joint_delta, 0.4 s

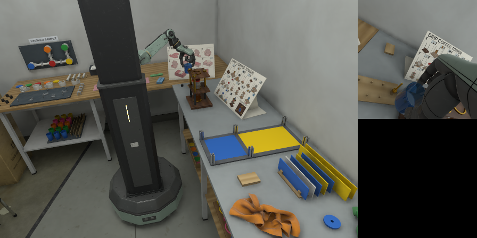R joints 55 6 105 -27 -86 46, 304 -459 247, 1 0 -100, -26 -97 0, 33, tips 20 20 149, 19 91 150, 8 54 76, -14 51 68. Torso joints 837. Base. Camera -1389 -131 885, 83 -11 -54, -18 -98 -7

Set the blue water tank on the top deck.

R572546604538397361485t501514498i502486498m500500500r500500500 B500500500
